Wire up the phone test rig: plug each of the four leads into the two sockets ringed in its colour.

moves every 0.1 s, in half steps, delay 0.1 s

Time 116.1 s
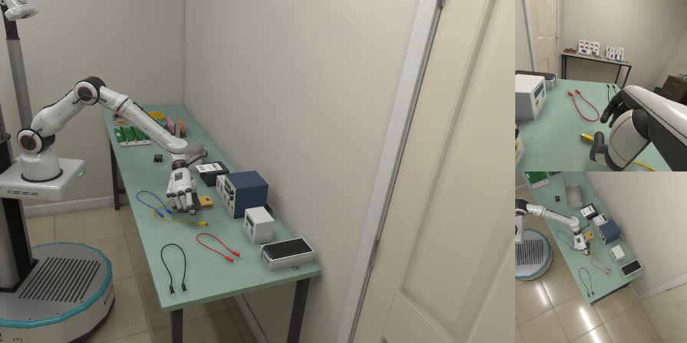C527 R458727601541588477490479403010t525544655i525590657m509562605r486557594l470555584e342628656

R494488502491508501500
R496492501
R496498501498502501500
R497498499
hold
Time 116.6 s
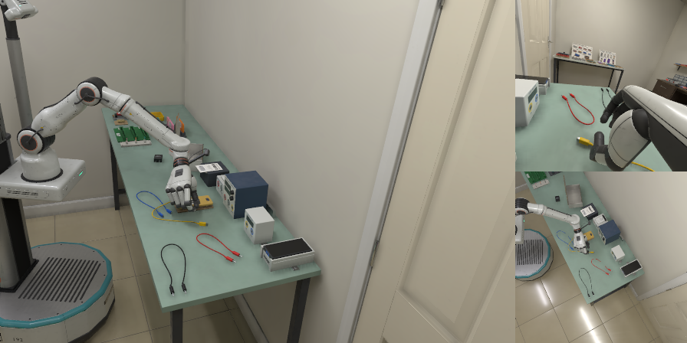C527 R457725601538588470485474405010t525544655i525590657m509562605r486557594l470555584e343629659

hold
Rt494500506i503493502
Rt495515504
Rt497520500i503493502
Rt501523497i502495502
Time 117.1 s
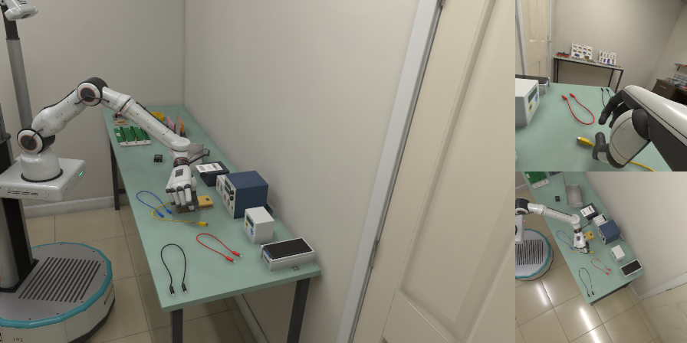C527 R457725601538588470485474405000t520551659i528583659m509562605r486557594l470555584e343629659

Rt504523496i502498503
Rt504521495i501500503
Rt504520495i500501503
Rt504516496i500500503
Rt503512497i499499502
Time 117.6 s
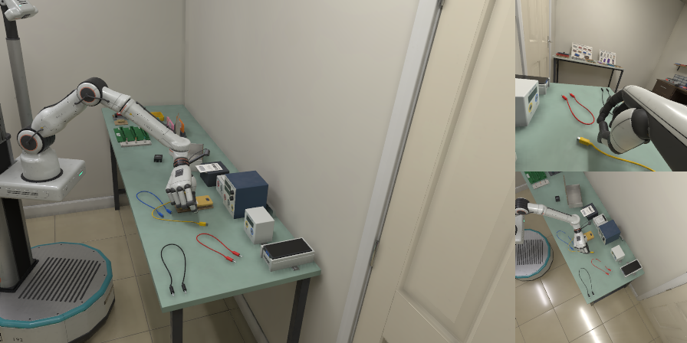C527 R457725601538588470485474405000t521576659i530588666m509562605r486557594l470555584e343629659

Rt503509497i500498502
Rt503508498i500499502
Rt503507498i500499502
Rt500497503i500492501
Rt499496504i499500502
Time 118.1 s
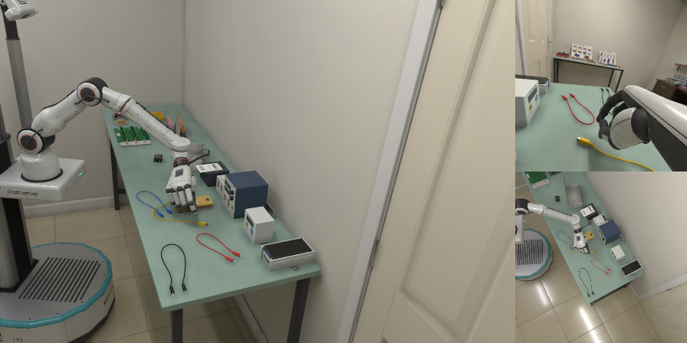C527 R457725601538588470485474405000t522581661i530593671m509562605r486557594l470555584e343629659

Rt499496504i499502503
Ri499506503
Rt500498502i500505503
Rt500497502i501505502
Rt499496504i500505502
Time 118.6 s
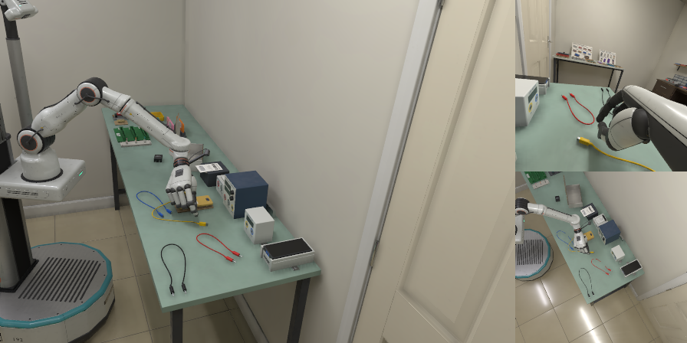C527 R457725601538588470485474405000t520575666i529596675m509562605r486557594l470555584e343629659

Rt498495505i500505502
Rt498495505
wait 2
Rt515502499i500514501
hold
Rt514502498i500513500
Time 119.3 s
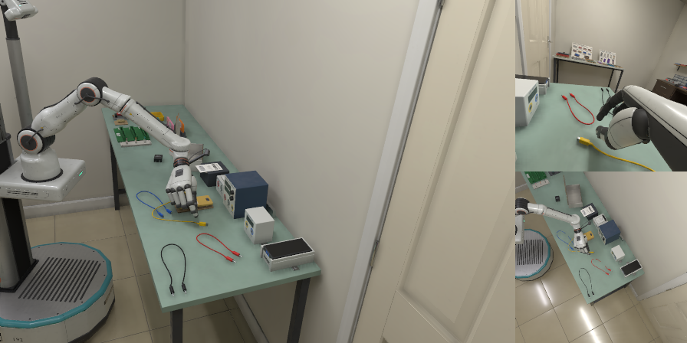C527 R457725601538588470485474405000t521568673i530605678m509562605r486557594l470555584e343629659

Rt507501499
hold
Ri500501500
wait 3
Rt496501500
hold
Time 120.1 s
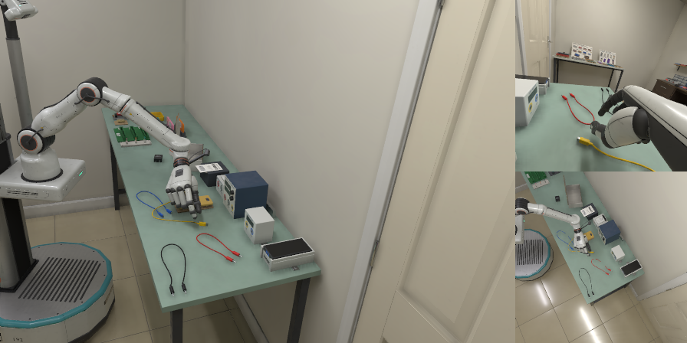C527 R457725601538588470485474405000t537570671i530618678m509562605r486557594l470555584e343629659

hold
Rt499500500
hold
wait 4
R502510506498500497500
R506522513496500491500
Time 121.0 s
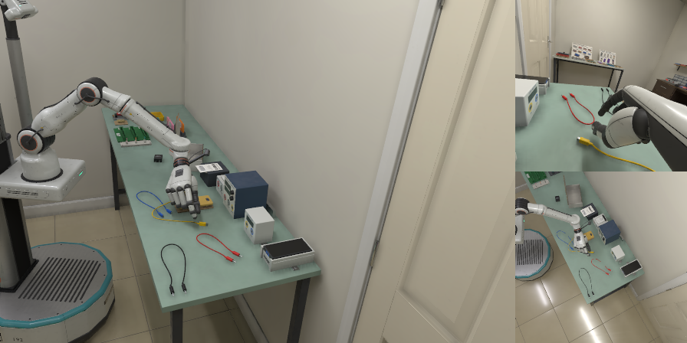C527 R457725601538587470485474405000t533571671i530618678m509562605r486557594l470555584e343629659

R511540519495500486500
R512552521494500485500
R508554519495500489500
R505544511498498494500
R501526502
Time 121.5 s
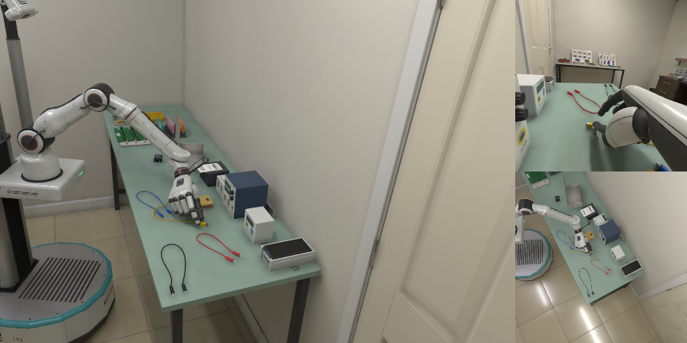C527 R461737606547582467482472406000t533571671i530618678m509562605r486557594l470555584e349635661

R497516499
R497506499
R497504499500500500500t498498501
Rt497496502
Rt496495502
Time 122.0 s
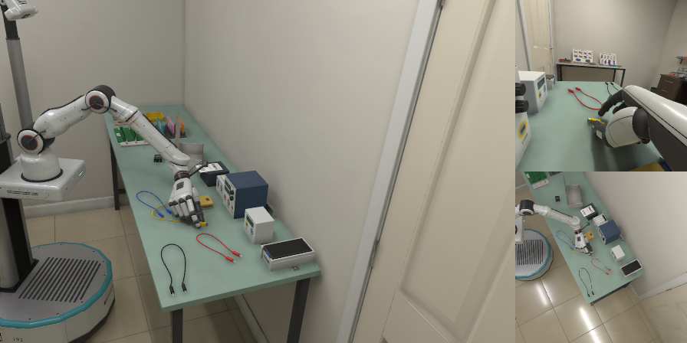C527 R461740606548581467483472406000t534573670i530618678m509562605r486557594l470555584e350637661

Rt497493503
R495504496t499491503
R494504494500498500500t499490503
R496504493500496500500t500491503
R496504493501496502500t500493502
Rt500496502
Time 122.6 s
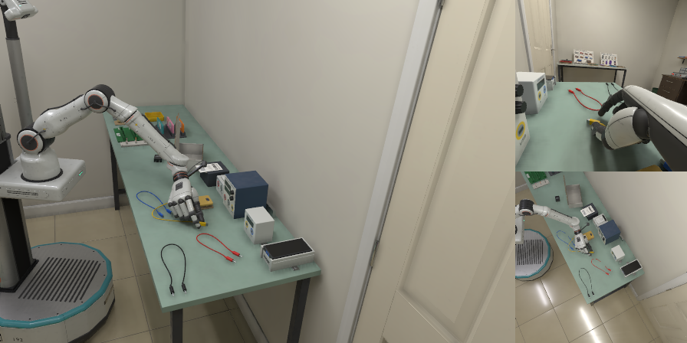C527 R461740605549581468484472405000t535569671i530618678m509562605r486557594l470555584e349637661

Rt500500501
Rt500504500
Rt500506500
Rt499505499
hold
